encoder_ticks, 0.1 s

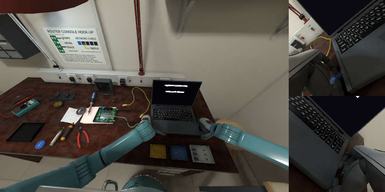R joints 31 66 -60 113 18 -50 67, 438 -324 752, 0 -1 -100, 100 -2 0, 10, tips 15 27 107, 17 69 108, 6 35 76. L joints 25 4 -55 98 -16 -85 64, 441 3 747, 2 -4 -100, -99 -14 -1, 3, tips 13 -33 106, 18 -60 109, 5 -41 64. Torso joints 287. Base. Head 3 47. Camera 156 5 1342, 69 4 -73, 6 -100 0
2400,2799,1369,3336,2247,1485,2807,10,15,27,107,17,69,108,6,35,76,2335,2098,1423,3160,1865,1085,2773,3,13,-33,106,18,-60,109,5,-41,64,287,0,0,2048,2087,2579

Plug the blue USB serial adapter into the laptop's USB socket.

2401,2793,1367,3341,2246,1482,2804,10,17,27,106,17,68,108,6,35,75,2338,2088,1418,3152,1864,1086,2773,0,20,-50,97,22,-43,97,5,-41,64,287,0,0,2048,2086,2579
